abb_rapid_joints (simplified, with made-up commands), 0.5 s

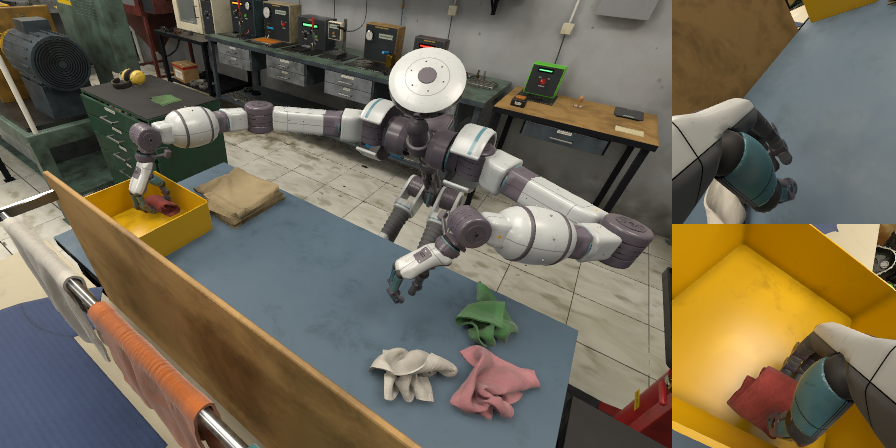R joints 127 63 -87 54 91 -76 -8, 815 -700 49, -34 1 -94, 94 0 -34, 48, tips 21 24 153, 30 92 155, 6 92 154. L joints 120 73 -75 124 83 -63 18, 659 257 105, -1 0 -100, -82 57 0, 20, tips 21 -38 153, 30 -78 154, 6 -79 154. Torso joints 266. Base. Camera 1312 462 825, -65 -45 -61, -60 80 5
T_ROB_R: MoveAbsJ [127.2,62.9,-87.0,54.4,91.1,-76.2,-8.4], v10, fine, tool0;
T_ROB_R: g_MoveTo 47.5;
T_ROB_R: Set_thumb [21.3,24.2,153.2];
T_ROB_R: Set_index [29.8,92.0,154.6];
T_ROB_R: Set_middle [6.0,92.1,154.5];
T_ROB_L: MoveAbsJ [120.3,72.9,-75.2,124.1,82.7,-62.9,18.1], v10, fine, tool0;
T_ROB_L: g_MoveTo 20.1;
T_ROB_L: Set_thumb [21.4,-38.0,152.6];
T_ROB_L: Set_index [29.6,-78.2,154.4];
T_ROB_L: Set_middle [5.7,-78.8,154.2];
Set_torso [266.1];
Set_base [0.0,0.0,0.0];

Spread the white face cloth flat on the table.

T_ROB_R: MoveAbsJ [128.0,64.0,-85.7,56.3,90.5,-75.2,-7.4], v40, fine, tool0;
T_ROB_R: g_MoveTo 67.4;
T_ROB_R: Set_thumb [21.3,14.3,153.2];
T_ROB_R: Set_index [29.8,101.8,154.6];
T_ROB_R: Set_middle [6.0,101.9,154.5];
T_ROB_L: g_MoveTo 20.4;
T_ROB_L: Set_thumb [21.5,-37.6,152.6];
T_ROB_L: Set_index [29.7,-78.2,154.3];
T_ROB_L: Set_middle [5.7,-78.2,154.2];
Set_base [0.0,-0.1,0.0];
